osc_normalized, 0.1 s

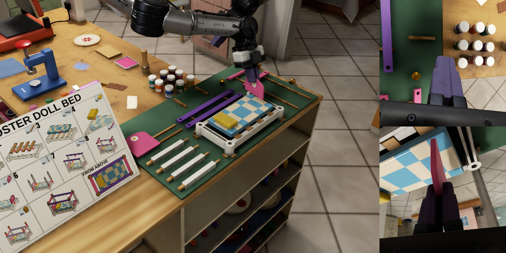R 513 166 156, 41 6 -91, -4 100 5, 5. L 300 143 201, -9 -61 -79, -97 -12 21, 0. Base. Camera 1365 -548 817, -68 37 -63, 48 88 1

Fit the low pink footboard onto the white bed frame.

[0.019, 0.091, -0.023, -0.026, 0.028, 0.096, 1.00, 0.000, 0.000, 0.000, 0.000, 0.000, 0.000, 1.00, 0.000, 0.000, 0.000]
